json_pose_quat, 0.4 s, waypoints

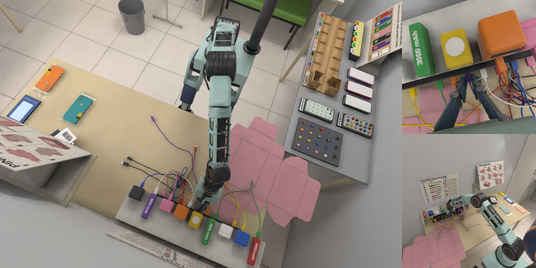R 705 165 72, 33 -2 -94, -3 -100 1, 15. Base. Camera 819 102 1105, -38 -4 -92, -34 93 10
{"arm": {"position": [0.705, 0.165, 0.072], "rotation": [0.006, 0.986, -0.014, 0.169], "gripper": 0.015}, "base": [0.000, 0.000, 0.000]}

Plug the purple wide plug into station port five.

{"arm": {"position": [0.706, 0.164, 0.071], "rotation": [0.007, 0.985, -0.014, 0.173], "gripper": 0.030}}
